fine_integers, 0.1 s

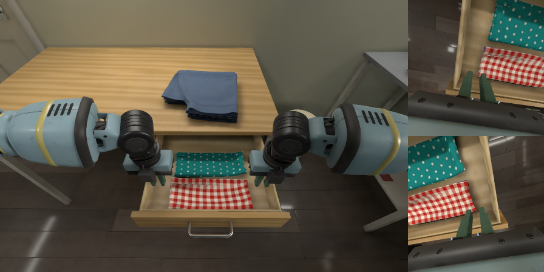R 452 -167 795, 1 3 -100, -3 -100 -4, 17. L 456 132 793, 0 -3 -100, -2 -100 3, 17. Base. Head 0 49. Camera 202 0 1280, 66 0 -75, 0 -100 0
45181,-16668,79520,-31063,438,-119,1653,45610,13225,79294,31148,-373,-21,1673,0,0,0,5,8505

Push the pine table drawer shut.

44718,-16969,83216,-30796,436,-24,1653,45214,13509,82993,30881,-373,-150,1673,-1,10,0,6,8502
